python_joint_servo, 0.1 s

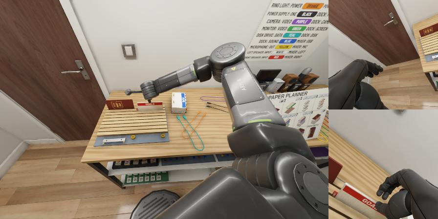R joints 108 36 -126 99 -134 66 -73, 584 -233 123, 17 -8 -98, 89 -42 19, 9, tips 15 35 125, 24 59 125, 7 59 125, -10 40 66, -21 39 60. L joints 32 120 19 117 121 -86 32, 272 342 476, 0 0 -100, -100 0 0, 96, tips 15 12 123, 21 -106 124, 4 -106 125, -13 -107 122, -28 -104 102. Torso joints 306. Base. Head -30 44. Camera 77 -40 579, 60 -36 -71, -50 -87 2
right.servo_j([1.886, 0.626, -2.203, 1.729, -2.331, 1.150, -1.282])
right.gripper.move(0.009)
right.move_thumb(0.015, 0.035, 0.125)
right.move_index(0.024, 0.059, 0.125)
right.move_middle(0.007, 0.059, 0.125)
right.move_ring(-0.010, 0.040, 0.066)
right.move_little(-0.021, 0.039, 0.060)
left.servo_j([0.556, 2.090, 0.339, 2.037, 2.116, -1.505, 0.567])
left.gripper.move(0.096)
left.move_thumb(0.015, 0.012, 0.123)
left.move_index(0.021, -0.106, 0.124)
left.move_middle(0.004, -0.106, 0.125)
left.move_ring(-0.013, -0.107, 0.122)
left.move_little(-0.028, -0.104, 0.102)
torso.move(0.306)
base.move(0.000, 0.000, 0.000)
head.move(-0.519, 0.766)

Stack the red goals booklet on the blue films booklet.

right.servo_j([1.874, 0.622, -2.205, 1.724, -2.342, 1.148, -1.273])
right.move_index(0.024, 0.060, 0.126)
right.move_ring(-0.010, 0.041, 0.065)
right.move_little(-0.021, 0.039, 0.059)
